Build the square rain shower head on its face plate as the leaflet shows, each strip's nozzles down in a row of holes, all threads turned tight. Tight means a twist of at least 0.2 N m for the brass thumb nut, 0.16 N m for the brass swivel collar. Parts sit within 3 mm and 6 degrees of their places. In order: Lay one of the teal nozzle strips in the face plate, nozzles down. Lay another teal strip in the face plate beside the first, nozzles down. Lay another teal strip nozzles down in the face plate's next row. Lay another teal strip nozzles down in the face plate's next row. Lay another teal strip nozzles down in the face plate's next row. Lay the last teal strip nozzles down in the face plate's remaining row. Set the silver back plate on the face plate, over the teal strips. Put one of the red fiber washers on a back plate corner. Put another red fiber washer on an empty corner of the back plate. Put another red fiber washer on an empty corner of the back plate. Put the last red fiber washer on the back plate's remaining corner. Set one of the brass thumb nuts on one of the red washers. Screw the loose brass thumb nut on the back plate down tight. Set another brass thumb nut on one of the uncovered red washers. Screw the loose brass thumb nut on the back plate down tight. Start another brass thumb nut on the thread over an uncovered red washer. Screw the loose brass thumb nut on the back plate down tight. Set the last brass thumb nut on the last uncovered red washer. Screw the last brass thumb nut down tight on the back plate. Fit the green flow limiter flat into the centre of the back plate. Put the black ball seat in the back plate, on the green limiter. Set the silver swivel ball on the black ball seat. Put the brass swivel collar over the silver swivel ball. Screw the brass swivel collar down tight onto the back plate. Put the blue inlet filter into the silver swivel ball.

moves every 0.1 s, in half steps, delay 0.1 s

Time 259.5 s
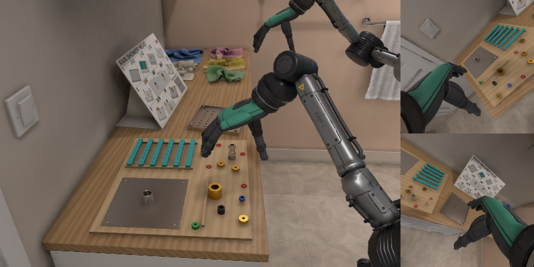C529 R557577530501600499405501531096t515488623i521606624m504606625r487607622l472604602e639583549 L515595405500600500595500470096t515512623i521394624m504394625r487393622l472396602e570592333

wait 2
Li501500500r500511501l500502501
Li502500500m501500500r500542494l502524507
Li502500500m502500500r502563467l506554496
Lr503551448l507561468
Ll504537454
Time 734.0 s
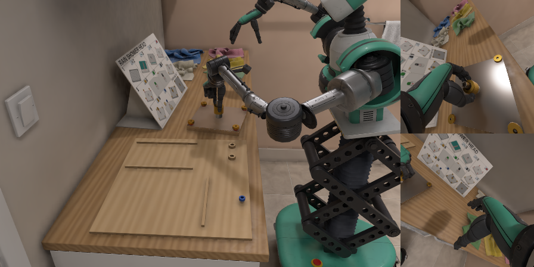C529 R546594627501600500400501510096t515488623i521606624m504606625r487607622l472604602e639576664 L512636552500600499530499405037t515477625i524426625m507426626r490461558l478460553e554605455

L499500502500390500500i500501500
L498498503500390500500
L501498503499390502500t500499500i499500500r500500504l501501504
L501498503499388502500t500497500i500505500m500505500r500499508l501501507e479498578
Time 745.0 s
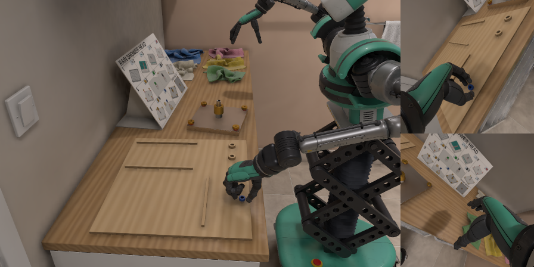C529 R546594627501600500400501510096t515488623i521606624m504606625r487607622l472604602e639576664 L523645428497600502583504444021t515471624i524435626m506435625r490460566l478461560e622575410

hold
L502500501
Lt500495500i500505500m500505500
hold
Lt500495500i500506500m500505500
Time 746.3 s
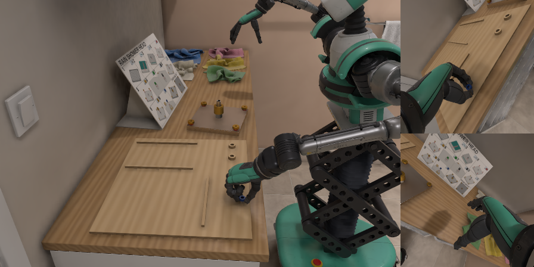C529 R546594627501600500400501510096t515488623i521606624m504606625r487607622l472604602e639576664 L523646428497600502583504444009t515465624i524441625m507441625r490460564l479461557e622575410

Lr500500497
Lr500500497l500500498
Lr500500497l500500498
hold
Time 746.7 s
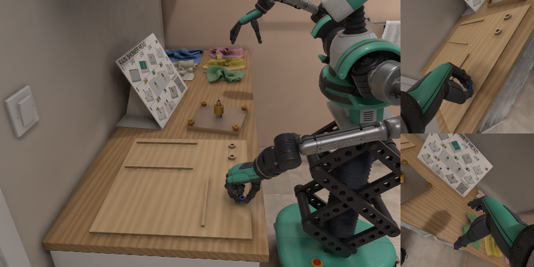C529 R546594627501600500400501510096t515488623i521606624m504606625r487607622l472604602e639576664 L523646428497600502583504444009t515465624i524442625m506442625r490460560l479461554e622575410

L499492502r500499498l500499498
L500478504
L500464516
L497454536r499499499l500499499
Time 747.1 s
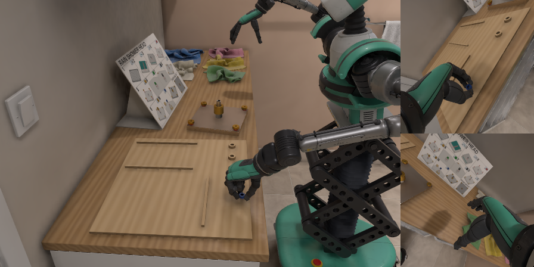C529 R546594627501600500400501510096t515488623i521606624m504606625r487607622l472604602e639576664 L523642430497600502583504444009t515465624i524442625m506442625r490459558l479460552e623574410

L495446555
L493440570
L493438582r500499499l500499499
L491440588
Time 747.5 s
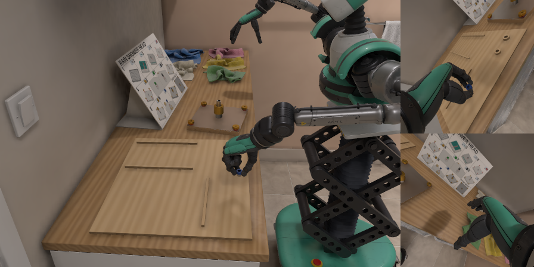C529 R546594628501600500400501510096t515488623i521606624m504606625r487607622l472604602e639576664 L521629445497600502583504444009t515465624i524442625m506442625r490459557l478459551e622573410

L492448591
L492456595
L491462600
L490470602
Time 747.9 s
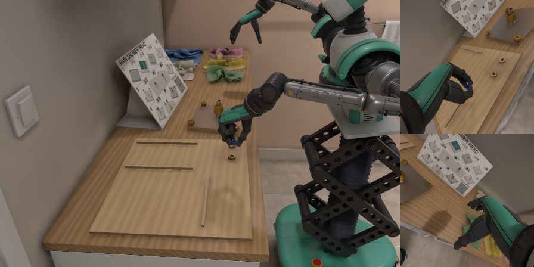C529 R546594627501600500400501510096t515488623i521606624m504606625r487607622l472604602e639576664 L519619466497600502583504444009t515465624i524442625m506442625r490458556l478458551e613578409

L491480604
L490488606
L490496606e408546529
L490502606
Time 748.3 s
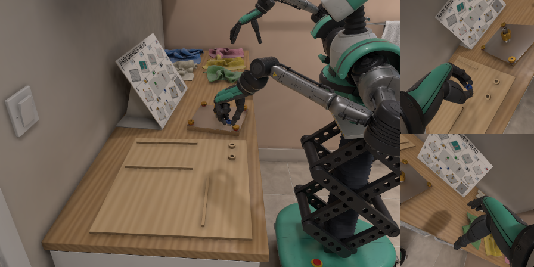C529 R546594627501600500400501510096t515488623i521606624m504606625r487607622l472604602e639576664 L516617489497600502583503444009t515465624i524442625m506442625r490458556l478458551e594589413

L493506605
L493512605
L491514604501500503500
L491516604
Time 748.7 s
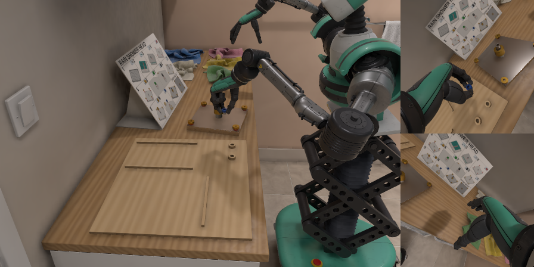C529 R546594627501600500400501510096t515488623i521606624m504606625r487607622l472604602e639576664 L514619512497600502583504444009t515465624i524442625m506442625r490458556l478458551e574597425

L491516604
L490514606
L491512604e441510583
L491510600e449502581
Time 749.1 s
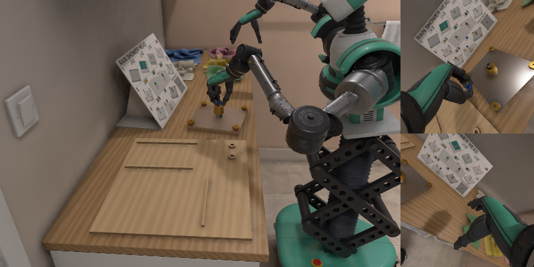C529 R546594628501600500400501510096t515488623i521606624m504606625r487607622l472604602e639576664 L512622535497600502583504444009t515465624i524442625m506442625r490458556l478458551e559602443

L493506585
L495504562
L496502537
L498500515
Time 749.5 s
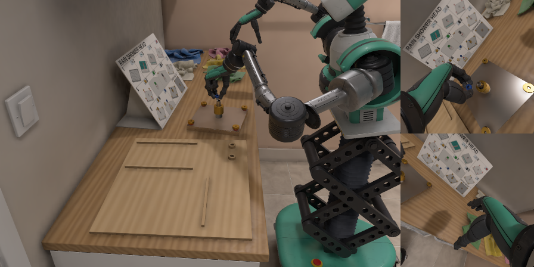C529 R546594628501600500400501510096t515488623i521606624m504606625r487607622l472604602e639576664 L510624550497600502583504444009t515465624i524442625m506442625r490458556l478458551e553602456

hold
hold
hold
hold
hold
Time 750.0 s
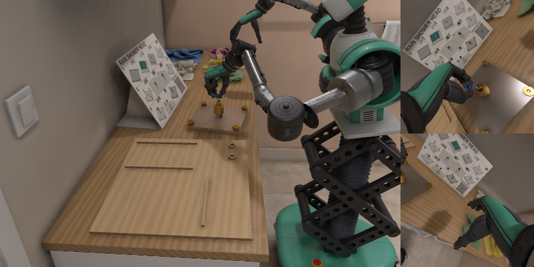C529 R546594628501600500400501510096t515488623i521606624m504606625r487607622l472604602e639576664 L510624550496600503583504444009t515465624i524442625m506442625r490458556l478458551e553602456

hold
L502500501
L504500505
L505502508
L505502510
L505502510
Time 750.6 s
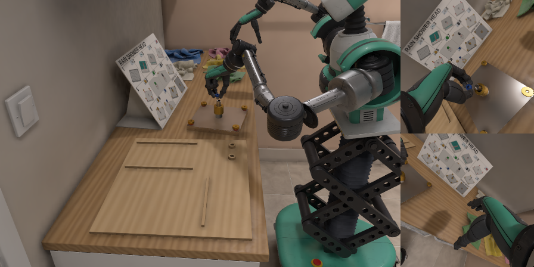C529 R546594628501600500400501510096t515488623i521606624m504606625r487607622l472604602e639576664 L511624551496600503583504444009t515465624i524442625m506442625r490458556l478458551e552603457

L505502510
L505504508
L504504505
L502506504
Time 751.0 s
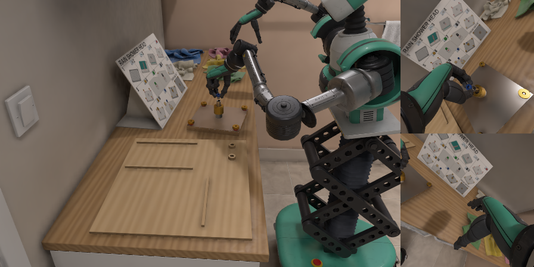C529 R546594628501600500400501510096t515488623i521606624m504606625r487607622l472604602e639576664 L512625553496600502583504444009t515465624i524442625m506442625r490458556l478458551e552603458

L501506503
L500508500
L500508500
L501508498
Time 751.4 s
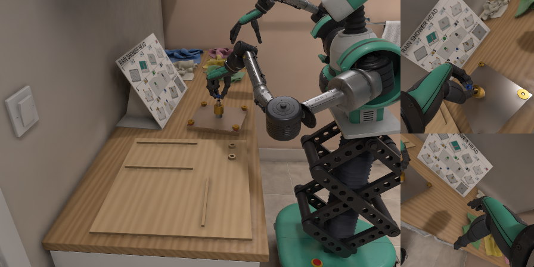C529 R546594628501600500400501510096t515488623i521606624m504606625r487607622l472604602e639576664 L512626553496600503583504444009t515465624i524442625m506442625r490458556l478458551e552604458

L501508498
L501508498
L500508500t502490497i498507498m500506497r500499499
L500506500
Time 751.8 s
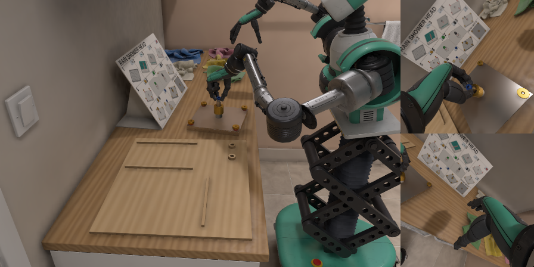C529 R546594628501600500400501510096t515488623i521606624m504606625r487607622l472604602e639576664 L512628553496600503583504444009t515465624i524442625m506442625r490458556l478458551e553605458

hold
hold
hold
Lt500495499i499503499m500502499
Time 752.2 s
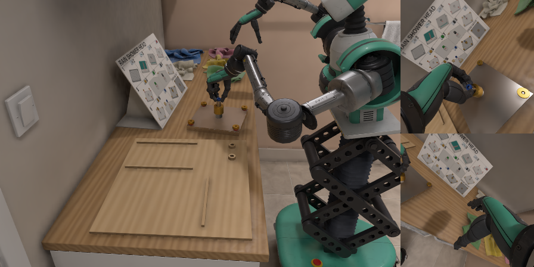C529 R546594628501600500400501510096t515488623i521606624m504606625r487607622l472604602e639576664 L512629553496600503583504444009t516466624i524442625m506442625r490457556l478458551e553605458

Lt499500500i500501500m500500501
Lt500501500i500499500m500499500
Lt500501500i500498500m500498500
Lt501502499i500498499m500498499
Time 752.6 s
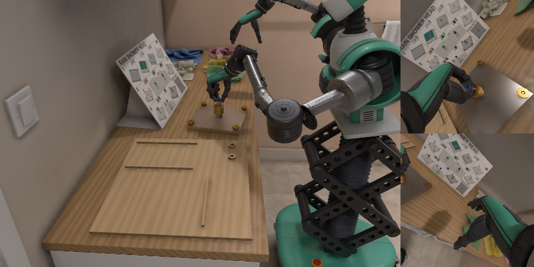C529 R546594628501600500400501510096t515488623i521606624m504606625r487607622l472604602e639576664 L512629553496600503583504444012t515468624i524441626m506441625r490457556l478458551e553605458

Li500498500m500498500
Lt500501500
Li500497500m500498500r500501504l500501503
L501492498t499505501i500493500m500493500r500501503
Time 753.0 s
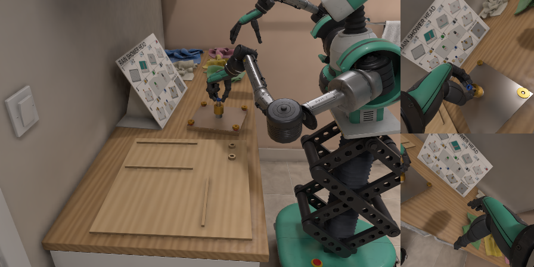C529 R546594628501600500400501510096t515488623i521606624m504606625r487607622l472604602e639576664 L512629553496600503583504444016t516469624i524438626m506439625r490457556l478458551e553605458

L501478498t499511500i500488500m500487500r500502507l501502506
L509462493t499516500i500484500m500483500r500501504l500501504
L523454486t500517500i500484500m500483500l500500503
L536442475i500489500r500500502l500500502
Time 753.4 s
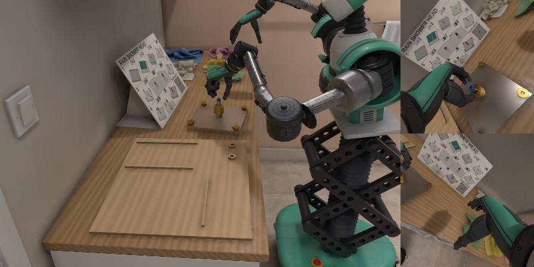C529 R546594628501600500400501510096t515488623i521606624m504606625r487607622l472604602e639576664 L513623552496600503583505444043t515482624i524424626m506424625r490459562l478460557e552602457

L544424466r500500502e500464477
L547416465r500500502e499456483
L546414467t500501500r500500502l501500501e498458487
L540424473
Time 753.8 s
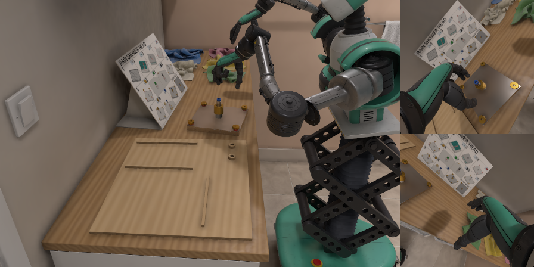C529 R546594627501600500400501510096t515488623i521606624m504606625r487607622l472604602e639576664 L523607545496600503583505444060t515491624i524416626m506416625r490459564l478460558e552595453

L530444478
L519466488l500501501
L508486495
L501496498498500499500
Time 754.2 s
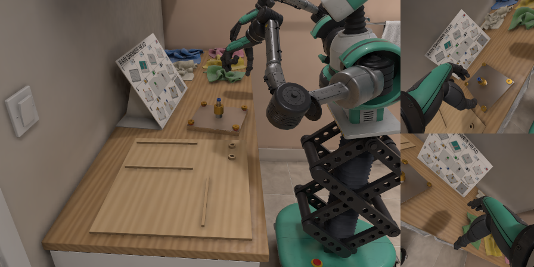C529 R546594627501600500400501510096t515488623i521606624m504606625r487607622l472604602e639576664 L529596542496600503583505444060t515491624i524416626m506416625r490459566l479461559e552591452

L500500500
hold
hold
hold
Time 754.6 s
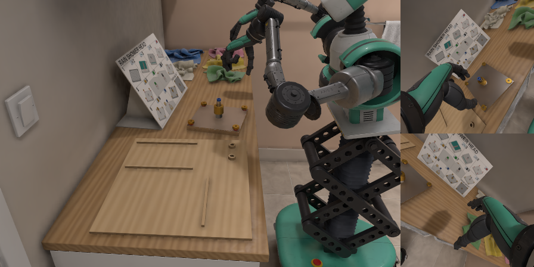C529 R546594628501600500400501510096t515488623i521606624m504606625r487607622l472604602e639576664 L529597542496600502583504444060t515491624i524416626m506416625r490459566l478461560e552591452

hold
hold
hold
hold
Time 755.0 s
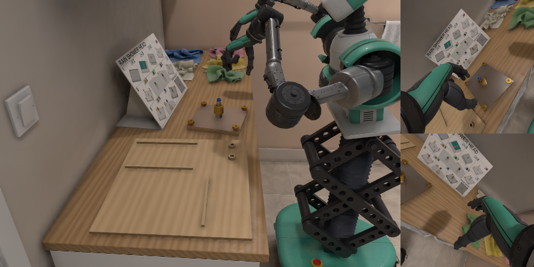C529 R546594628501600500400501510096t515488623i521606624m504606625r487607622l472604602e639576664 L529597542496600502583504444060t515491624i524416626m506416625r490459566l478461560e552591452

hold
hold
hold
hold
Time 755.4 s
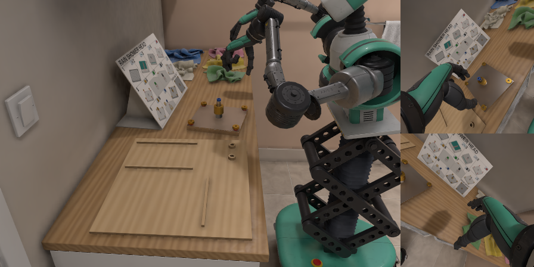C529 R546594628501600500400501510096t515488623i521606624m504606625r487607622l472604602e639576664 L529597542496600502583504444060t515491624i524416626m506416625r490459566l478461560e552591452

done
